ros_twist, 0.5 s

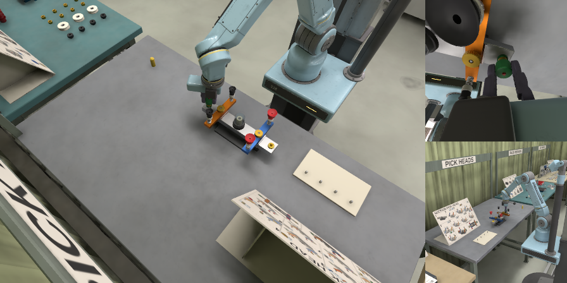R 514 -120 92, -1 0 -100, 50 -87 0, 24. Base. Camera 951 228 775, -40 -31 -86, -63 78 1

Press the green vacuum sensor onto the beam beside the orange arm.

twist: {linear: {x: -0.002, y: 0.003, z: 0.000}, angular: {x: 0.00, y: 0.00, z: 0.00}}
gripper: {position: 0.036}
cmd_vel: {linear: {x: 0.000, y: 0.000}, angular: {z: 0.000}}
